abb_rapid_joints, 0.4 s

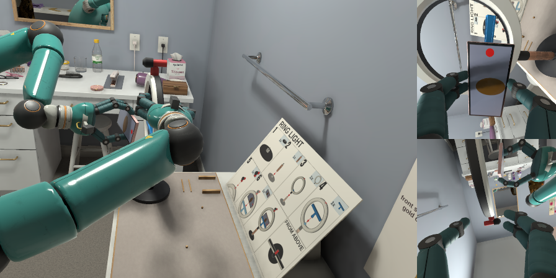R joints 94 99 -51 88 -2 59 22, 571 -252 1116, 28 95 -10, -95 29 14, 59, tips 0 -38 145, 12 38 147, -12 38 147. L joints 148 28 -98 118 -142 102 -59, 538 -81 999, 98 -3 -20, -20 3 -98, 64, tips 0 43 145, 12 -38 147, -12 -38 147. Torso joints 330. Base. Camera 284 -869 1372, 51 74 -44, 85 -52 12
T_ROB_R: MoveAbsJ [94.2,98.6,-51.3,88.2,-1.9,58.6,22.3], vmax, fine, tool0;
T_ROB_R: g_MoveTo 59.3;
T_ROB_R: Set_thumb [0.0,-38.3,145.0];
T_ROB_R: Set_index [11.5,38.5,146.9];
T_ROB_R: Set_middle [-11.5,37.7,146.9];
T_ROB_L: MoveAbsJ [147.6,28.4,-98.4,117.8,-142.1,102.0,-58.7], vmax, fine, tool0;
T_ROB_L: g_MoveTo 64.1;
T_ROB_L: Set_thumb [0.0,43.5,145.1];
T_ROB_L: Set_index [11.5,-37.6,146.9];
T_ROB_L: Set_middle [-11.5,-37.9,146.5];
Set_torso [329.6];
Set_base [0.0,0.0,0.0];

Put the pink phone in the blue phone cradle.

T_ROB_R: MoveAbsJ [85.7,89.9,-50.9,74.1,3.2,77.3,2.4], vmax, fine, tool0;
T_ROB_R: g_MoveTo 59.9;
T_ROB_R: Set_thumb [0.0,-38.8,144.9];
T_ROB_R: Set_index [11.5,38.3,146.9];
T_ROB_R: Set_middle [-11.5,38.0,146.9];
T_ROB_L: MoveAbsJ [152.7,20.1,-102.1,111.5,-144.8,105.1,-55.7], vmax, fine, tool0;
T_ROB_L: g_MoveTo 49.1;
T_ROB_L: Set_thumb [0.0,21.0,141.1];
T_ROB_L: Set_index [11.5,-18.4,143.8];
T_ROB_L: Set_middle [-11.5,-19.7,143.5];
